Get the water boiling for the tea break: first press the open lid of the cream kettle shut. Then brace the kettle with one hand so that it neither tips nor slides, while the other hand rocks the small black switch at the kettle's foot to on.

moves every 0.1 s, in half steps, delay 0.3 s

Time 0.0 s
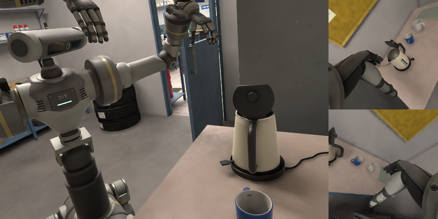C521 R455503400500600500559500419081t513490603i518589604m503590605r489590602l476588586e377480375 L531523477500600500441500581081t513510603i518411604m503411605r489410602l476412586e495543534

hold
Rt506503501i500503499m500501500
Rt531522501i501508497m500508499r500503499
Rt548548489i503520488m500521494r499511496l498504498
Rt541569472i504526481m500528489r497523487l495508494
Rt508573461i504523481m500525486r496525483l492513489
Rt488552469i502514487m500517487l492512488
Rm500510491r499508493
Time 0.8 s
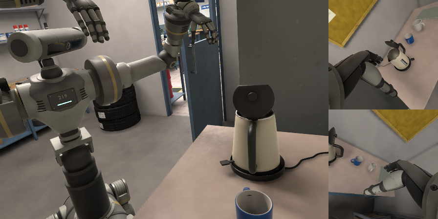C521 R455503400500600500559500419069t554521600i520602598m503605602r489598600l475589585e377480375 L531523477500600500441500581081t513510603i518411604m503411605r489410602l476412586e495543534

Rt492510493r500504497
Rt493504498i500503496r500503498
R510500511i500502498 L500504491500498500500
R527502529t499500500r500501499 L501508479499496498500
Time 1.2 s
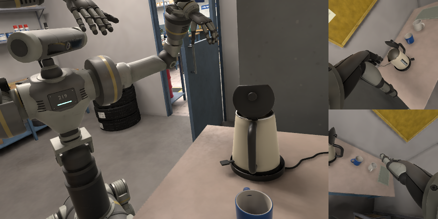C521 R455503400500600500559500419027t552584564i522619583m503628587r486620584l467601575e377480375 L531523477500600500441500581081t513510603i518411604m503411605r489410602l476412586e495543534

R549514548500496500500t499501500i500502498r500501498 L502516466498492496500e509506491
R564530561499492498500t499501500i500501498 L502522453496490497500e512510488
R564554556499486498500 L503524439496488497500e514506487
R553576544499480498500t499500500r500501499 L502526433496486497500e515500484
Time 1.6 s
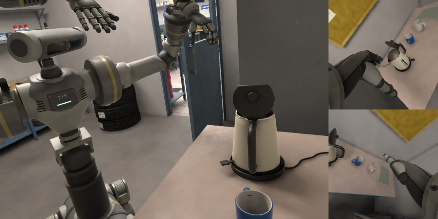C521 R459504404500600500559500419026t549586562i522621581m503629586r485622582l467601575e383480379 L531524474501600500439501580081t513510603i518411604m503411605r489410602l476412586e495544533

R542594529498476496500t499500500i500501499r499502498 L501526431496486495500e515498484
R534602517498474496500 L501528431496486495500
R530606512498472496500r500502498 L503528430496486495500
R527606511498472496500i501502498 L501528431496486495500
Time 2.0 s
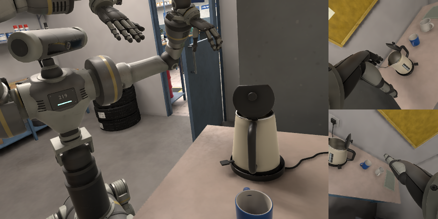C521 R472517415501600499568499427024t547587562i522620583m503629586r486621583l467601574e394484381 L531530461503600498432504573081t513510603i518411604m503411605r489410602l476412586e498544530

R527606511498472496500 L501528431496486495500
R529606511498472496500e530544479 L503528430496484495500e510494484
R529608511498472496500i500501499r500499500l500502498e533552480 L503530430497484495500
R527606510498472496500e539582466 L501528431497486495500
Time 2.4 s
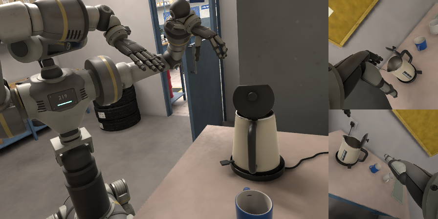C521 R478539417504600498582496443025t546587562i523621581m503629586r485623581l467601574e401494375 L532536446507600495425509566081t513510603i518411604m503411605r489410602l476412586e502542525

R528608509498472496500r500499501l500502498e546618457 L502528428496486495500e522480457
R530606508500472496500l499502498e542638458 L504528428496486495500e519474456
R527606511499472494500l499502498e533644467 L502526433496486495500e518470454
R526606512497472495500e523646478 L502528433496486495500
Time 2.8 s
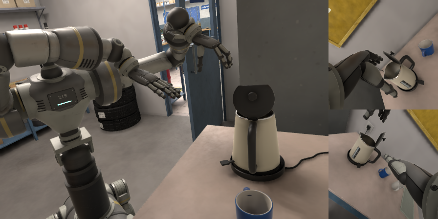C521 R484562420506600498592493461026t546587562i523622580m503629586r485622581l467603572e409511369 L532542431511599494419513557081t513510603i518411604m503411605r489410602l476412586e506538516

R529606511498474496500e514638491 L506530433496486495500
R531604510498474496500l500499501e507630501 L512532435496486495500
R535600508498478496500e502628510 L519534442496488497500e512480450
R542594505498482496500e503606521 L527534450498492496500e508484456
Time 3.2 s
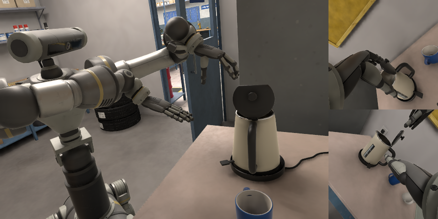C521 R491585422510599498598490481026t546587562i523622580m503629586r485622582l466605570e415541364 L533548416516598492414517547081t513510603i518411604m503411605r489410602l476412586e510532506

R548584504499488498500e506588532 L533532462498494496500e506490466
R551574505499492498500e511570539 L537530474e504492476
R546560503e512548536 L532524483500498500500e502494486
R537542498 L524516491
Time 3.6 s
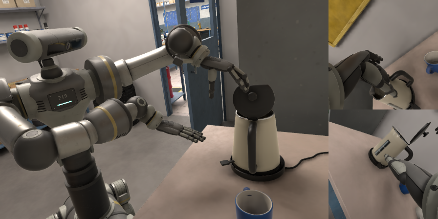C521 R499606424512599499599488496026t546587562i523622580m503629586r485622582l466603571e416564368 L538555404519598492411520540081t513510603i518411604m503411605r489410602l476412586e512529496

R523522498500500500500 L514508496
R510508502
hold
hold
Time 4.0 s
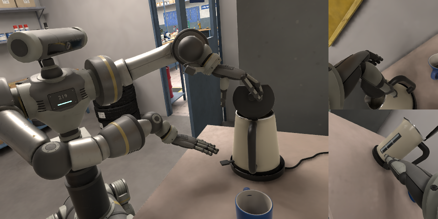C521 R508617424512599499599488499026t546587562i523622580m503629586r485622582l466603571e418571374 L544560401519598492410521539081t513510603i518411604m503411605r489410602l476412586e513529493

L501502502
L509504520
L517506541
R500500500 L524506555
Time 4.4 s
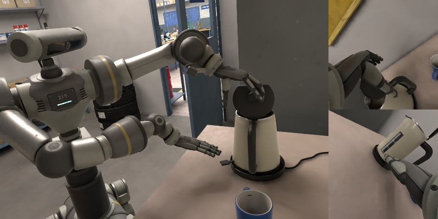C521 R508618424512599499599488499026t546587562i523622580m503629586r485622582l466603571e418571375 L545560401519598492410521539081t513510603i518411604m503411605r489410602l476412586e513529494

L525510559
L527518558
L524526557
L523534553
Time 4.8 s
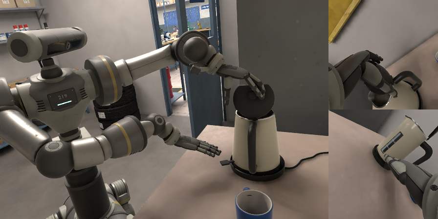C521 R508618424512599499599488499026t546587562i523622580m503629586r485622582l466603571e418571374 L549562411519598492410521539081t513510603i518411604m503411605r489410602l477412586e511533503

L519540546
L517542541
L516542534
L511540524
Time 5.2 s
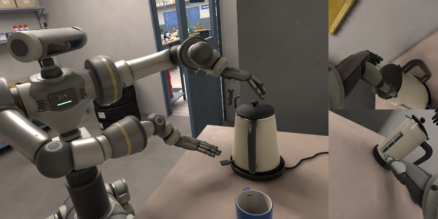C521 R508618424512599499599488499026t546587562i523622580m503629586r485622582l466603571e418571375 L554568422519598492410521539081t513510603i518411604m503411605r489410602l477412586e508539513

L505536511
L500532504
L496532502
L495536503
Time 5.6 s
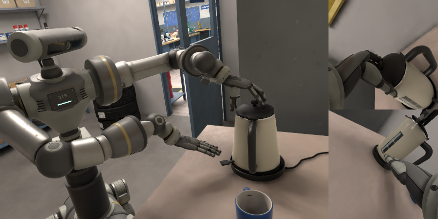C521 R508618424512599499599488499026t546587562i523622580m503629586r485622582l466603571e418571375 L556577428519598492410521539081t513510603i518411604m503410605r489410602l477412586e506543518

L496542502
L499540503i500504502m501506503
Li501506503m501510504
Li501508503m501512504
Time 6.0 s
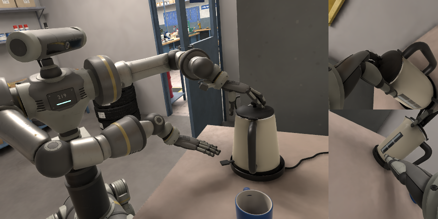C521 R508618424513599499599487499026t546587562i523622580m503629586r485622582l466603571e418571375 L555579428523597490411525538081t513510603i517406602m503403602r489410602l477412586e505543519

Li501510504m501514505
Lt501497501m501515505
Lt502489501m501509503
hold
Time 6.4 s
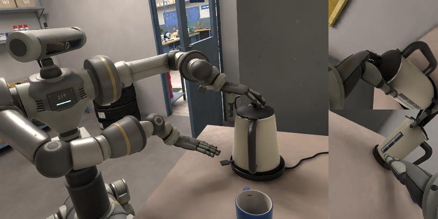C521 R508618424513599499599487499026t546587562i523622580m503629586r485622582l466603571e418571375 L555580428525596489412527538081t513510603i517405602m503402603r489409602l477412586e505544519

Lt502490501
Lt501491500
hold
Lt501497500i501508503m501506502
Lt501499499
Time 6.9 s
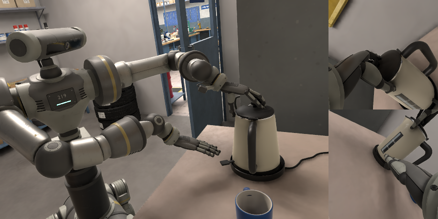C521 R508618424513599499599487499026t546587562i523622580m503629586r485622582l466603571e418571375 L555580428525596489412527538081t515499605i517406602m503402603r489409602l477412586e505544519

Lt501498500
hold
Lt502496500
Li500506503
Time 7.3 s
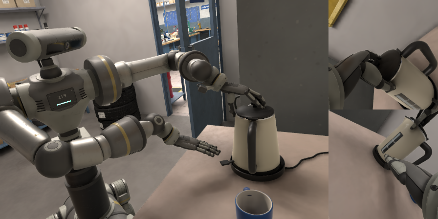C521 R508618424513599499599487499026t546587562i523622580m503629586r485622582l466603571e418571375 L555580428525596489412527538081t515498604i517405602m503402602r489409602l477412586e505544519

hold
R505504497
R510510498
R513520499
R515530500e500528515
R515534500e496540520
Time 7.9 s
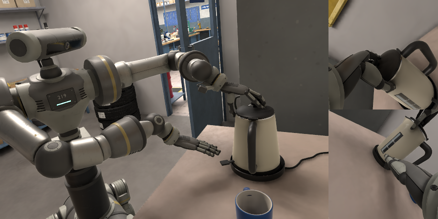C521 R508618424513599499599487499026t546587562i523622580m503629586r485622582l466603571e418571375 L555580428524596489412527538081t516497604i517404601m503401602r489408601l477412586e505544519

R513536499e495534518
R510534498e497522512
R504532498
R502528499
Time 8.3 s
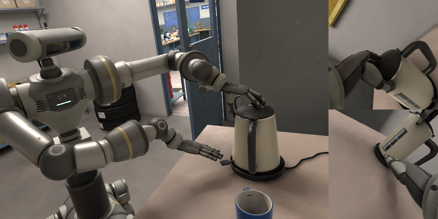C521 R510624424513599499599487499026t546587562i523622580m503629586r485622582l466603571e418578378 L555580428524596489412527538081t516497604i517404601m503401602r489408601l477412586e505544519

R504526498m501501499
R502528499m501500500
R502524499m500499500
R502524499m500499501
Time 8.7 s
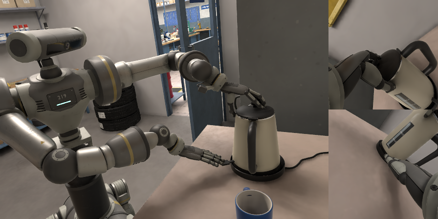C521 R511629424513599499599487499026t546587562i523622580m503630585r485622582l466603571e417581380 L555580428524596489412527538081t516497604i517404601m503401602r489408601l477412586e505544519

R502528499e494516507
R501532497m501497503e493522510
R501534497m502496505e494524511
R503534496m502495507e495520513
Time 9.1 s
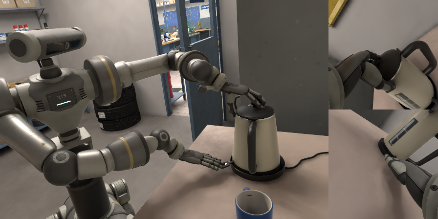C521 R511633425515599499599485499028t546587562i523622580m502633580r485622581l466603571e416583381 L555580428524596489412526538081t516497604i517404601m503401602r489408601l477412586e505544519

R503530496m503493509r501497504
R503526496m503491511
Rm503490513r502497503
Rm503489514
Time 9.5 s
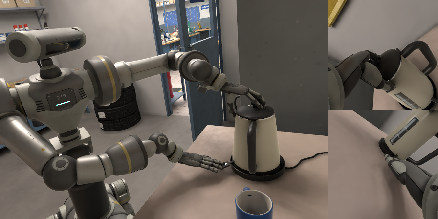C521 R510635425518598499598482499029t546587562i523622580m503636575r484624579l466603571e414588382 L555580428524596490411526538081t516496604i517404601m503401602r489407601l477412586e505544519

R503518496m503488514 Lt501498500i500506502m501506502r500502501
R505500497m503488515r500501499 Lt500499500i500502501m500502501r500501500
R505478497r499502498 L504528500t500501500i500500501m500500501r500501500
R506456499m502485517 L506516499m500500501r500501500
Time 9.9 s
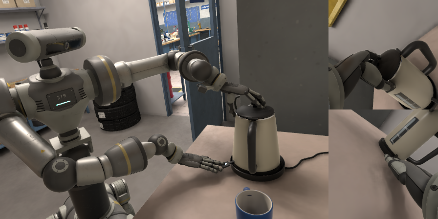C521 R510635424519598499598481499030t546587562i523622580m503637574r486620584l466603571e414588381 L555580428524596490411526538081t516496604i517404601m503400602r489407601l477412586e505544519

R504442500m501487513 L510500498t500502500i500502501
R488438499m499494506 L510482498r500502501
R469446499m498505496e487482473 L508464498t500503500m500501500
R453456498m498507494 L499438498t499507501i500503502m500504501r500501501
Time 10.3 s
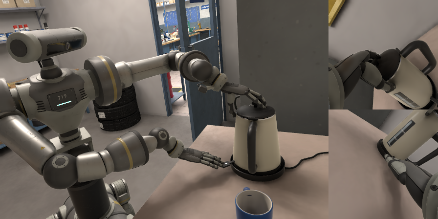C521 R511627424514599499599486499022t546587562i523622580m506622591r485622582l466603571e417582379 L555580428522597491411524539081t516498604i517402600m503400602r489406601l477412586e505544519

R443464500m499506495 L488422503t498510500i500505502m500506502r500502501
R441468501 L474420510t498508499i501505502m500507502
R445470499m500501499 L459430517t499505499i501503502m500506502
R453474500 L462448518t499503499r500501500
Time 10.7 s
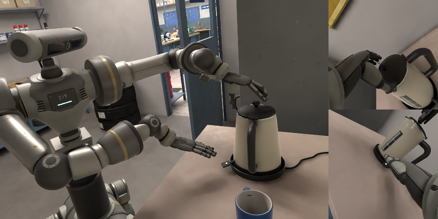C521 R502616424513599499599487499025t546587562i523622580m504628587r485622582l466603571e413579372 L555568428520598492410521539081t515506605i517407603m503404603r489408602l477412586e506541518

R465482501 L471468514
R482494500 L487486506
Lm500501500
hold
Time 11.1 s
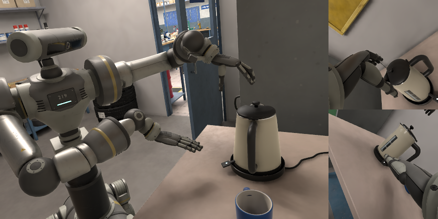C521 R491610424513599499599487499026t546587562i523622580m504629586r485622582l466603571e408578367 L548555432519598492410521539081t513511603i518411604m503409605r489410602l477412586e505541520

hold
hold
hold
L500504500
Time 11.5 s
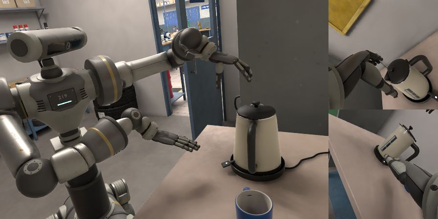C521 R491610424513599499599487499026t546587562i523622580m504629586r485622582l466603571e408578366 L547555432519598492410521539081t513511603i518410604m503410605r489410602l477412586e505541520

R500504500 L499504498
L501504497
Li500501500
hold
hold
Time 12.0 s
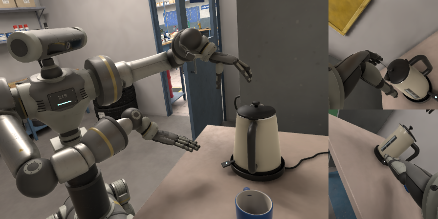C521 R491610424513599499599487499026t546587562i523622580m504629586r485622582l466603571e408578366 L547555432519598492410521539081t513511603i518410604m503410605r489410602l477412586e505541520

hold
hold
hold
hold
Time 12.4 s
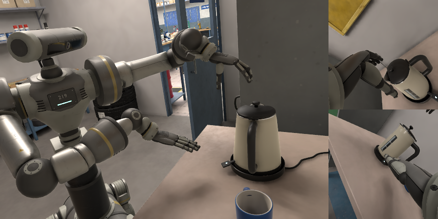C521 R491611424513599499599487499026t546587562i523622580m504629586r485622582l466603571e408578366 L547555432519598492410521539081t513511603i518411604m503410605r489410602l477412586e505541520

hold
hold
hold
hold
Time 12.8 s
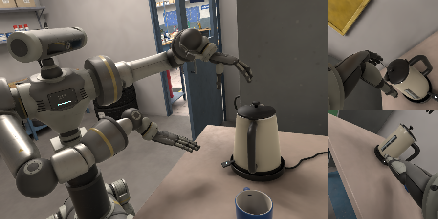C521 R491611424512599499599488499026t546587562i523622580m504629586r485622582l466603571e408578366 L547555431519598492410521539081t513511603i518411604m503410605r489410602l477412586e505541520

done
